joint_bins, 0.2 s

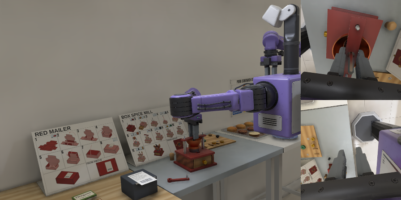R joints 139 58 94 130 92 133 117, 256 -166 421, 0 0 -100, -100 -8 0, 24. L joints 87 67 89 121 -58 -106 -9, 431 246 155, 0 -1 -100, 99 -11 0, 26. Torso joints 829. Base. Camera -627 1197 568, 83 -54 -15, -56 -83 -7

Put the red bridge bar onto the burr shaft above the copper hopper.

128 128 128 128 128 128 128 66 128 128 128 127 128 128 127 111 128 128 128 128
